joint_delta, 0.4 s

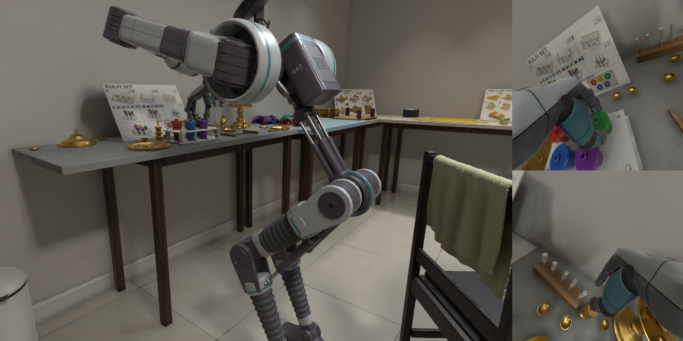R joints 147 63 -115 83 87 -53 24, 870 -509 977, 0 0 -100, 100 -3 0, 15, tips 22 34 153, 23 83 154, 9 54 93. L joints 141 12 -104 114 67 -90 117, 641 -147 926, 2 0 -100, -97 -23 -2, 43, tips 21 -26 153, 33 -90 154, 9 -89 153. Torso joints 325. Base. Camera -550 932 1047, 60 -77 -24, -79 -61 0

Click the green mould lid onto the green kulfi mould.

R498497500496502501498501t500499500i500500500m500500500 L491499492499490503503485t503471493i498515497m500512496 B500500500
